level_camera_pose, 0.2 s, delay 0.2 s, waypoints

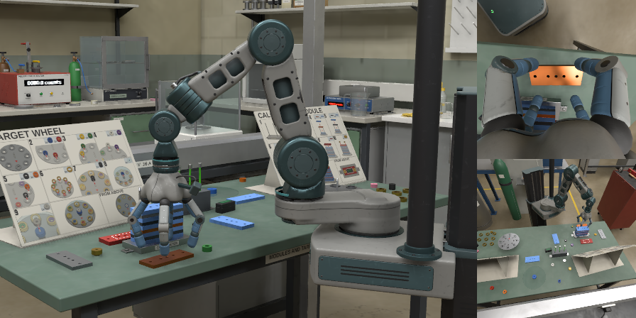R -159 435 1492, 0 100 0, -100 0 -3, 93, tips 0 -56 157, 56 0 158, 0 56 158, -56 0 158. Base. Camera 1342, 0 16 99, 100 -1 0
R460609623500600500400500497093t500500500i500500500m500500500r500500500 B500500500

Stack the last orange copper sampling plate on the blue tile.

R461616623500600500400500498091t500501500i499500500m500499500r501500500
